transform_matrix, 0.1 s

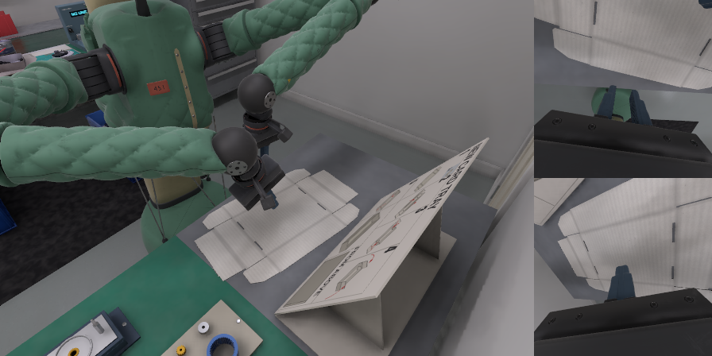R 746 -34 69, 1 42 -91, -1 -91 -42, 0. L 609 28 67, -3 0 -100, 0 -100 0, 25. Base. Camera 1145 -350 585, -60 46 -66, 61 79 -2
right matrix: 1.000 -0.014 0.006 0.746 -0.016 -0.907 0.421 -0.034 0.000 -0.421 -0.907 0.069; gripper: 0.000
left matrix: 1.000 0.001 -0.027 0.609 0.001 -1.000 -0.002 0.028 -0.027 0.002 -1.000 0.067; gripper: 0.025
base: 0.000 0.000 0.000

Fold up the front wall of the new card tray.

right matrix: 1.000 -0.015 0.006 0.746 -0.016 -0.907 0.421 -0.033 -0.001 -0.421 -0.907 0.057
left matrix: 1.000 0.001 -0.028 0.609 0.001 -1.000 -0.002 0.028 -0.028 0.002 -1.000 0.055
